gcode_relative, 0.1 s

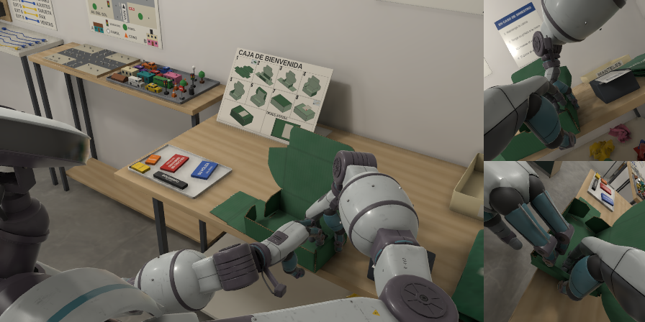R 828 -174 32, 3 -35 -94, 10 93 -34, 14, tips 21 42 152, 30 76 154, 6 77 154. L 726 -157 63, 59 -13 -80, -80 2 -60, 68, tips 21 -14 153, 30 -103 155, 6 -102 154. Base. Camera -97 -578 898, 68 51 -52, 60 -80 -1

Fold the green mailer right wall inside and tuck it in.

T1 G91 G1 X0.0 Y0.0 Z0.0 A0.0 B0.0 C0.0 S12.2
T2 G91 G1 X0.0 Y0.0 Z0.0 A0.0 B0.0 C0.0 S53.1
